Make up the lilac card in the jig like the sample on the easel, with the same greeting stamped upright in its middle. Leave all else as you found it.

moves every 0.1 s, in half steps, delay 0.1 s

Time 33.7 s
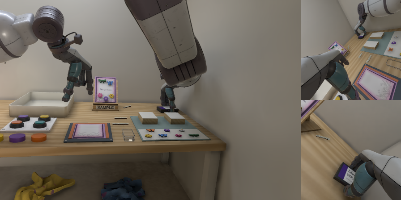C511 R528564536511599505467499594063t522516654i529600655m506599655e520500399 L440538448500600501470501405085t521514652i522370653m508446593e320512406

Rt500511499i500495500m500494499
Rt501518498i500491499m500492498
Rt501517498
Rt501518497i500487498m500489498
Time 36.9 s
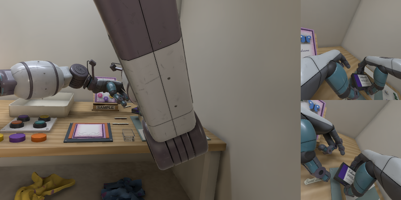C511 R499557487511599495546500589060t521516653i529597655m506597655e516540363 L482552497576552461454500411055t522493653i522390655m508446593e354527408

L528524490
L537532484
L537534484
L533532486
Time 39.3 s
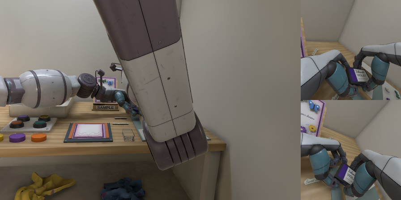C511 R499557487511599495546500589060t522517653i529597655m506597655e516540363 L492561492576552461454500411038t521483653i522403655m508446582e362531406

R500506500t503542490m501483496
R500500500i500475495m501482496
R500494500 Lm500499499
R500488500t502539491i500477496m500483496
R499484498t501537492i500478496m500484496
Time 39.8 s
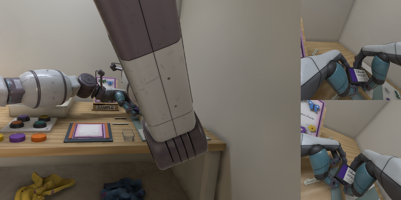C511 R499556487511599494546500589059t522517653i529597654m506597655e516539364 L492561492576552461454500411039t521483653i522404655m508445579e362531406

R499482498t501534493i500480497m500485497
R500484500t501532494i500481497 L500504500500500500500
R500488500t500530494i500482497m501486497
Rt500527495i500484498m501487497
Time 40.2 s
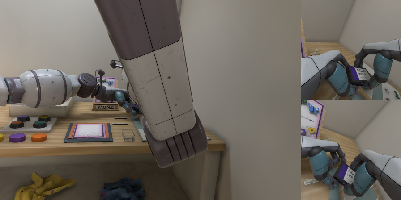C511 R499553487511599494546500589059t522517653i530597655m506597655e516539365 L492561492576552460454500411039t521483653i522403654m508444579e362531406

hold
Rt501529495i500483497
R500496500t501531494i500482497m500486497 Lt502476496i503522496
R500476500t501532494i500481497m500485497 Lt501492499i501508499
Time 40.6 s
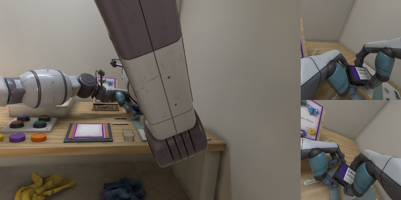C511 R499553487510599494546500589060t522517653i530597655m506597655e516539365 L492561492576552460454500411039t521483653i522403654m508444579e362531406

R505454496t501533494 Lt500501500i500499500
R529448475501500502500t501533493m500485496e531494491
R556460450502500506500e550504463 Lt500501500
R582476428503502508500i499481497e563514433 Li500499500
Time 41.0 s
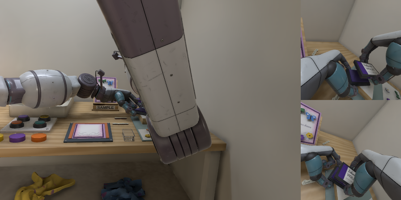C511 R503545484510599495545500589060t521517653i530597655m506597655e518537365 L492561492576552460454500411042t521485653i522401654m508444579e362531406

R593484417503502508500 L502500499t500502500i500498500
R596492412503500508500 Lt500506500i500493500m500501504
R596494412503500508500 L496498501t500508500i500491500m500500507
R593494415503500508500 L480480509t500507500i500491500m500500507
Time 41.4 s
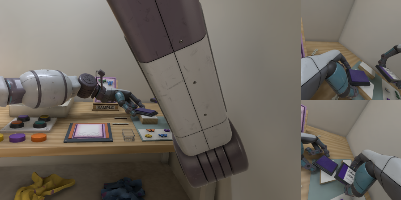C511 R521542468504600498546500589059t521517653i529597655m506597655e531540350 L492561492576552460454500411048t521489653i522396655m508445581e362531406

R588492421503500508500 L464460513503504503500t500496500i500503500m500501510
R569494439 L462442488510516516500t500490500i500510500
R548496457501500504500 L473438450519530529500t500487500i500512500e442446540
R525498476 L491444416527540539500t500496500i500503500
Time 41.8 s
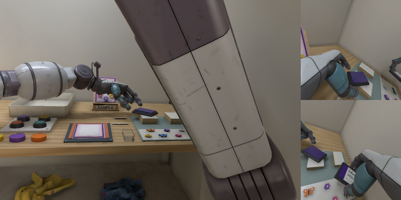C511 R537540453500600501545500589059t521517653i529597655m505597655e542541331 L485551489566562458445501416040t521484653i522401655m508446592e353524410

L502456399532546542500t501488499i501511499m500500498
R502500499 L511466390537548542500t500501500i500502500m500500501
L510478388540548539500t500499500i500501500m500500501
L510492386543548536500
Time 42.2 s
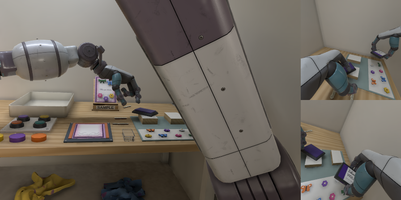C511 R539540451499600500546500589059t521517653i529597655m505597655e543541329 L485546471536584460425501434032t522479653i522406654m508446592e348516416

L507504385546548532500e495468521
L507512385548548527500
R500500500 L507518391546546522500
L506520411538538516500
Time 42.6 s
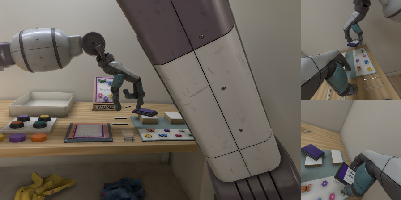C511 R539540452500600500546500589059t521517653i529597655m505597655e543541329 L484547450508598484407501462034t521480653i522405654m508446593e346510420

L503514437527526509500
L500506466515514505500
hold
L501500497
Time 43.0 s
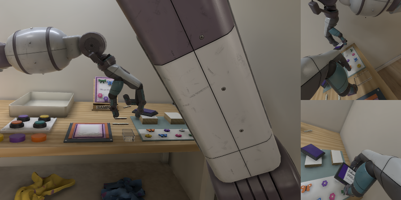C511 R539540451499600500546500589059t521517653i529597655m505597655e543541329 L484550439500600501403500478034t521480653i522405654m508446593e346511420

hold
hold
hold
L503516486
L507536472500498500500
